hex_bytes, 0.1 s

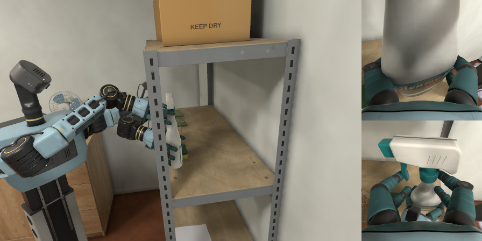R -65 290 798, 91 41 10, 14 -7 -99, 57, tips 19 -38 132, 19 35 132, -19 35 131, -19 -31 131. L -41 412 773, 91 31 -28, -27 -8 -96, 92, tips 19 56 132, 19 -53 130, -19 -56 131, -19 56 132. Camera 548, -2 37 93, 100 7 0

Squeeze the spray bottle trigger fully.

7FF7FC802800800800B618008AD7DC8006FE7C38006FD7C28008FC7C18008008008008008004E6800800800800800800800800800800800800
